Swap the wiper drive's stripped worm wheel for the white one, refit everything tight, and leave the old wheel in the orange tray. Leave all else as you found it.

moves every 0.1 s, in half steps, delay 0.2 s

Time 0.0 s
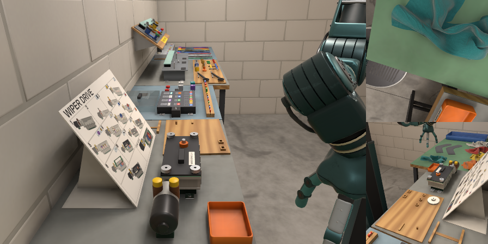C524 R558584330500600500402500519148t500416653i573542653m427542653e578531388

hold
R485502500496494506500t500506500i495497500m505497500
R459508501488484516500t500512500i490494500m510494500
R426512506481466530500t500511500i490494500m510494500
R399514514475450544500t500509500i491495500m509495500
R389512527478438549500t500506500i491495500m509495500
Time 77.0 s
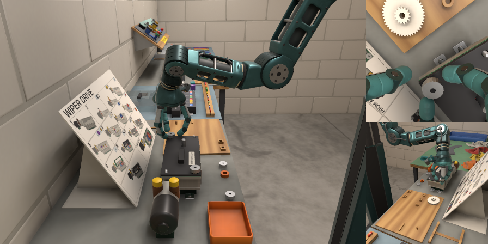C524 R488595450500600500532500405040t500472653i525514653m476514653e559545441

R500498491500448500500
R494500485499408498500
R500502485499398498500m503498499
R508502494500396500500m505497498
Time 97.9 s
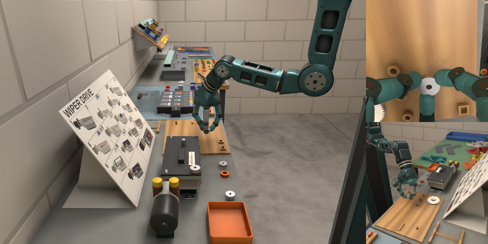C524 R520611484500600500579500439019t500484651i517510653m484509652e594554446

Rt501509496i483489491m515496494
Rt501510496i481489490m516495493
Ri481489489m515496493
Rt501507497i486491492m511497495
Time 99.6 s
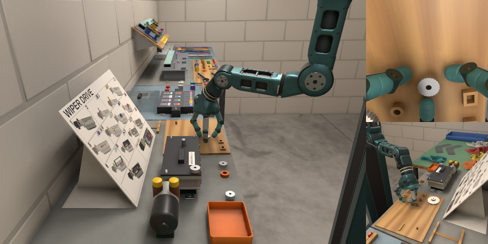C524 R519616484500600500579500439042t500472652i528516652m475514652e594554446

R499446498
R499414498
R499394492
R493400459
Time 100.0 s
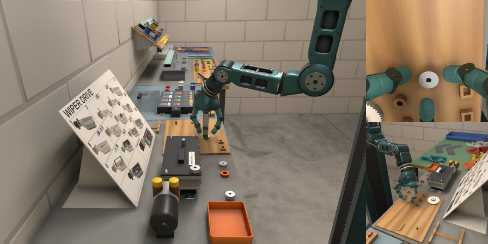C524 R519608483500600500579500439041t500472652i525515652m475514652e594554446

R488424422499502498500
R484460394
R479486378
R479498374499502498500
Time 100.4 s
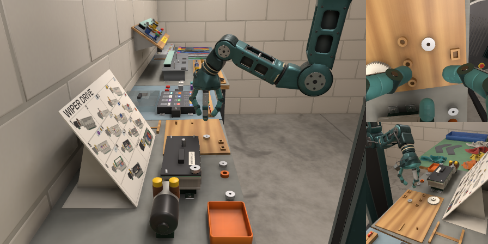C524 R518590475500600500579500438041t500472652i525515652m475514652e592553446

R479502374
R479502374498504501500
R480500375
R480500375
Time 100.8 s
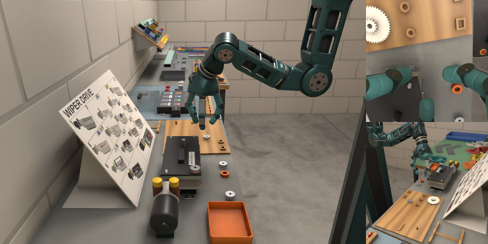C524 R513589445500600501578500437041t500472652i525515652m475514652e587553444

R479500374497502499500
R480500375
R481500382500502500500
R486500408500502500500
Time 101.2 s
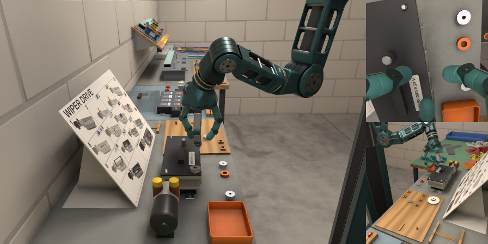C524 R509588421500600500576500436041t500472652i525515652m475514652e579552437

R490500437
R495500463
R496498482
hold
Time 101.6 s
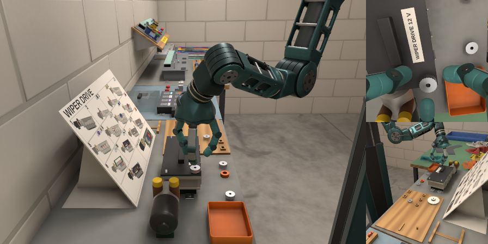C524 R506589400500600501576500435041t500472652i525515652m475514652e570548426

R500500500
hold
hold
hold
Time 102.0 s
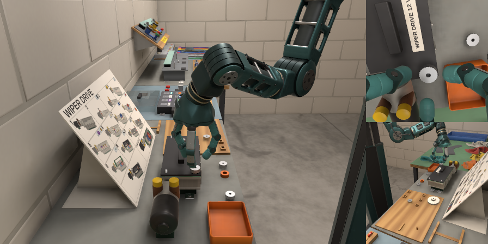C524 R505588398500600500576500435041t500472652i525515652m475514652e569547426

hold
hold
R501500502
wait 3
R500516500
R498530501
R498534501
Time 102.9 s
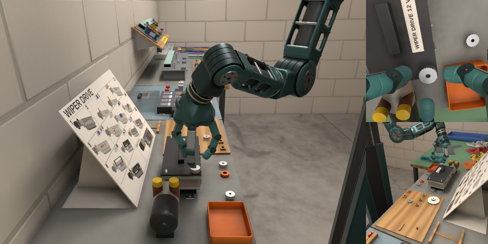C524 R506588398500600500576500435041t500472652i525515652m475514652e570547426

R500526500
R500514500
R500504500
hold
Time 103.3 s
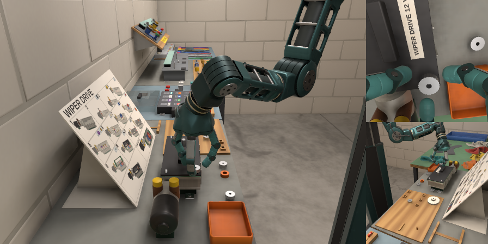C524 R505595399500600500576500435041t500472652i525515652m475514652e570548427

hold
Rt500504500i497498500m504498500
hold
Rt500504500i496498500m504498500
Rt500504500i496498500m504498500
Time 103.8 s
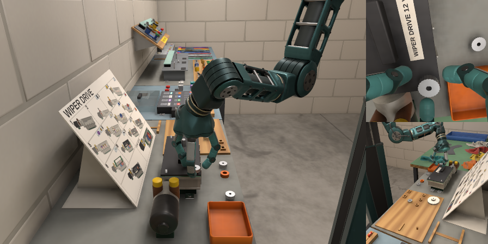C524 R505595399500600500576500435039t500472652i525514652m476514652e571548427

Rt500504500i496498500m504498500
Rt500504500i496498500m504498500
Rt500504500i496498500m502499500
Rt500504500i496498500m499500500
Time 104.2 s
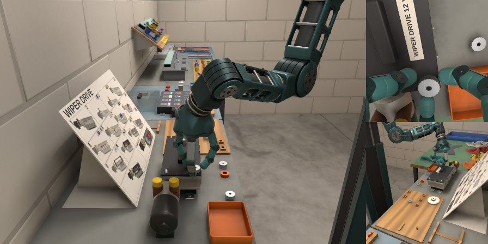C524 R505595398500600500576500435027t500479652i519511652m481511653e571548427

Rt500504500i496498500
Rt500504500i501500500
Rt500505498i493496497m508495497
Rt500515492i479488488m522487488
